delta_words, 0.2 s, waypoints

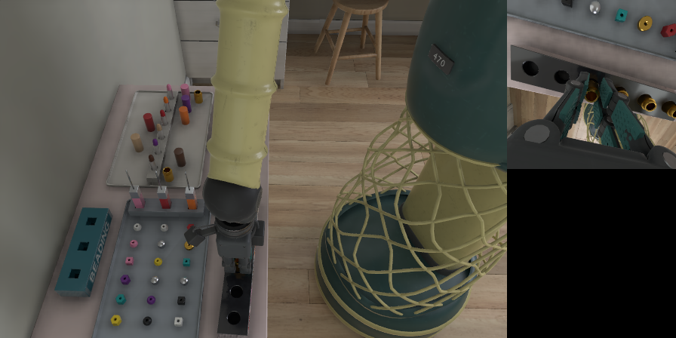R -33 725 337, 0 100 1, 8 -1 100, 19. Camera 796, 0 79 61, 100 0 0

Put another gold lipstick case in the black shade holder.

R down 7 close 19
